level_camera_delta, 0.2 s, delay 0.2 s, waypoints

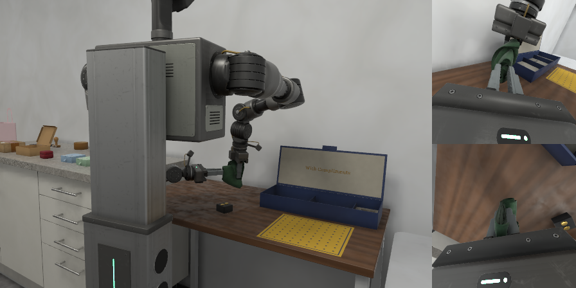R 103 310 1407, -4 99 17, 26 17 -95, 12. L 21 294 1391, 96 0 27, 26 9 -96, 16. Base. Camera 420, 0 12 99, 100 -2 0

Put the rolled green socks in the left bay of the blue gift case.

R530498508499501501494 L489500496501500500500 B500500500
